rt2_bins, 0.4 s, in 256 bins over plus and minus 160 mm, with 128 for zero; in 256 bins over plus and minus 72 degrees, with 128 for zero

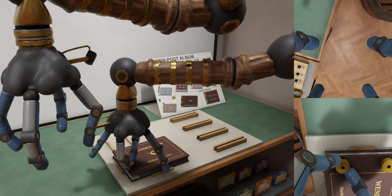R 492 205 60, 0 0 -100, 68 -73 0, 18, tips 0 -19 178, 129 0 171, 0 19 178, -115 0 177. L 348 429 269, 0 -1 -100, -43 -90 1, 114, tips 0 67 179, 66 0 179, 0 -66 179, -66 0 179. Base. Camera -116 474 506, 82 -45 -34, -49 -87 -2

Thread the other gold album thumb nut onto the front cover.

0 129 128 128 128 128 51 251 128 123 131 128 128 128 129 137 133 128 128 128 128 128 128 128 128 128 106 128 128 128 128 128 128 128 128 128 128 128 128 128 128 128
